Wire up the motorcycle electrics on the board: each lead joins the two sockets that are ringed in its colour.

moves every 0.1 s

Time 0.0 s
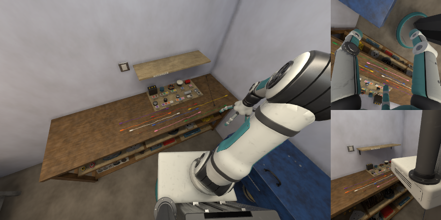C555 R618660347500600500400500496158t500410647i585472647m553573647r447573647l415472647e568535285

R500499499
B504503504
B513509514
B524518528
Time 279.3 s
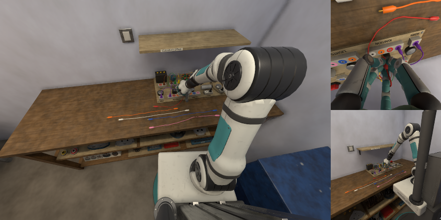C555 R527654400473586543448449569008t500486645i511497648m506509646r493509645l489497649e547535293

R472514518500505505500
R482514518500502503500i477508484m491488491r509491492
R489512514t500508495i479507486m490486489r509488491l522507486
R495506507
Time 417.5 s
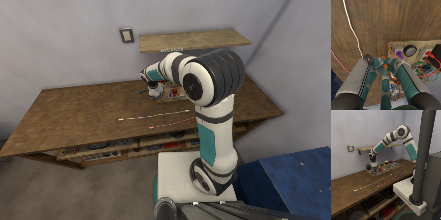C555 R491652384516596524564471571007t500486645i511497649m506509647r494508646l489496649e527538294

R552499514506491495500
R552499514506492494500
R552499513506492494500
R551499514505492495500
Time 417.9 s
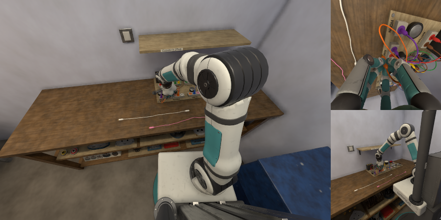C555 R513652391519592535552461576007t500486645i511497649m506509647r494508646l489496649e534536292

R552499514505492495500
R552499514505493496500
R551499514505493496500i477507486m489485489r510486489l522507486
R550502516504494496500
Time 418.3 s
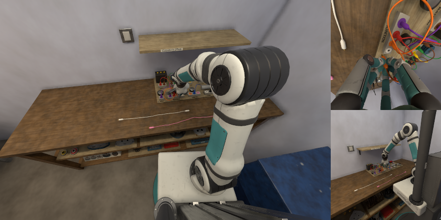C555 R535652398520588543541453578007t500486645i511497649m506508647r494508646l489496649e541535292

R547505519504495496500
R538509521503497497500
R527512522502498498500
R517513521
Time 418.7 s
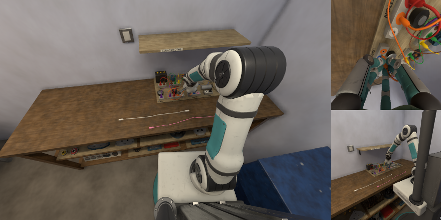C555 R550655406521586547535448578007t500486645i511497649m506508647r494508646l489496649e545538299

R511512517
R506507510
R503502503
hold
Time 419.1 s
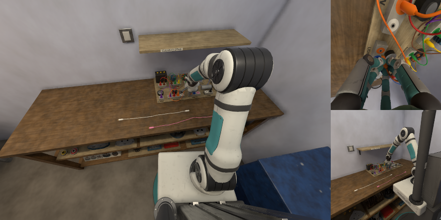C555 R554660413521585548534448578007t500486645i511497649m506508647r494508646l489496649e545541304

hold
R500502500500500501500
R499504500499499502500t500513492i470509479m486480483r514481484l528510479
R500505499t500515491i469510478m485479482r515480482l530510478
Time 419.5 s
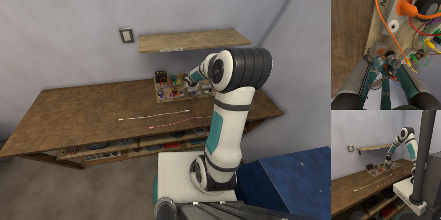C555 R554661413520586547534449579007t500486645i511497649m506508647r494508646l489496649e546541305

R501504499499500501500i469510477m485479481
R501504499l530510477
R500503499
R500503499
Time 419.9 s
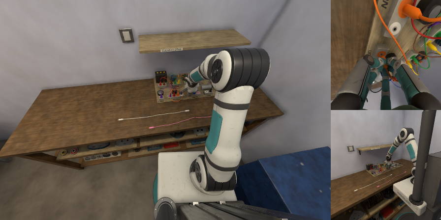C555 R554663413519587546534450579006t500486645i510497649m505508646r494508646l489496649e546542306

R501503499
R501503499
R501503499
hold
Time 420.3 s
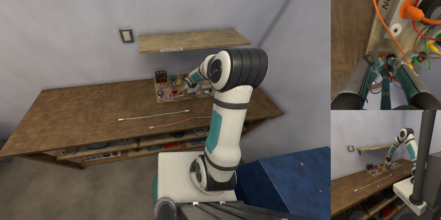C555 R554664413519586547534450579006t500487645i510497649m505508646r494508646l489496649e546542307

hold
hold
R500503499t500521485i460512465m480471470r521472471l539513465
R501505500t500523483i457513461m478469467r522470468l541513462
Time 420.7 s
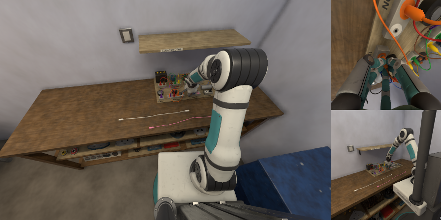C555 R554664413519586547534450579006t500487644i510498649m505508646r494508646l489497649e546542307

R501507500t500523483i457513460m478469466r522470467l542513461
R501507500
R501508500
R501508501
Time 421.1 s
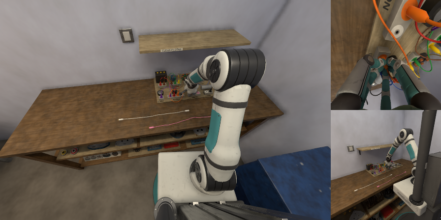C555 R554666414519586547534450579005t500488644i510498649m505508646r494508646l490497648e546543309

R501509501
R502510502
hold
hold
R501507501
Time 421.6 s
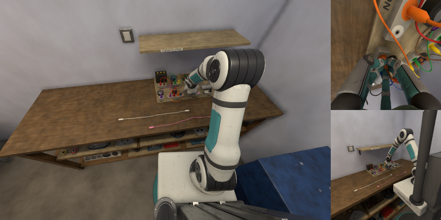C555 R554666414519586547534449579005t500488643i510498649m505509646r494508646l489497648e546543310

R501504500
R501501499
R500499499
hold
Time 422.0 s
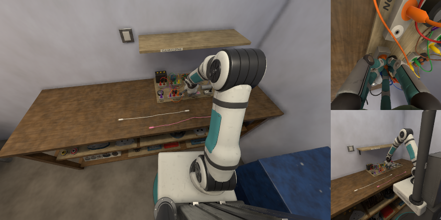C555 R554665413519587546534450579005t500488643i510498649m505508646r494508646l489497649e546543308

hold
R501501499i458513461l541513461
R501502499t500516490i468509473m484476477r517477478l532510473
Rt500503498i489502490m496493492r505494493l511503490
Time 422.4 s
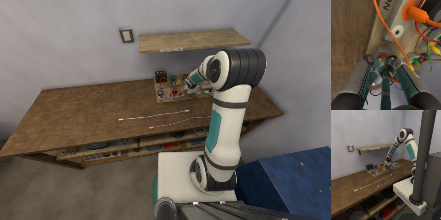C555 R554666413519586547534450579005t500488644i510498649m505508646r494508646l489497648e546543308

Rt500494503i506497497m505506500r496506500l494498498
Rt500492503i509496498m507508500r494508501l492497498
R500499499t500492503i509496498m507508501r494508501l491496499
R499494495t500494502i507497500m506507501r496506501
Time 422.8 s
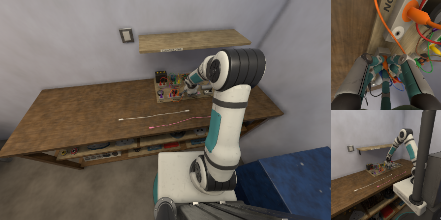C555 R554666413519587546534450579023t500480647i518494646m511515646r489515646l482494646e546543308

R497489490t500499501i502499501r498503501l498499501
R495485486t500501500m502503501
R494482484m501501501r500499500
R495475485500499500500m499498501r501499500
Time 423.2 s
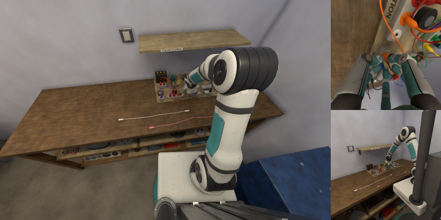C555 R551659407519586547534450579027t500480647i519494647m514519647r488517647l481494647e545539302

R495471486499497499500m498497500
R495474487498491496500r501499500
R495481488496486493500
R496486489495484492500
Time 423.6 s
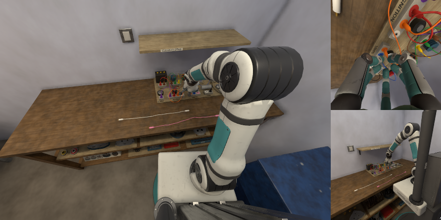C555 R549649402518587546518451585024t500480647i519494647m512516647r489516647l481494647e545535292

R497490489494484492500
R497492489494483492500
R497494489494483492500
R497495488494483493500
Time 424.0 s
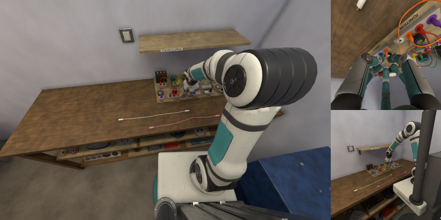C555 R547646397518589543490458590024t500480647i519494647m512516647r489516647l481494647e545533287

R497497488493484494500
R498498488493484494500
R498499489493483494500
R498499489493483494500
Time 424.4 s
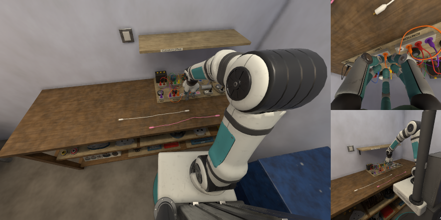C555 R546646393516591538464469588024t500480647i519494647m512516647r489516647l481494647e545532285

R498500489493483494500
R498500489493483495500
R499500489493483495500
R499500489494482496500
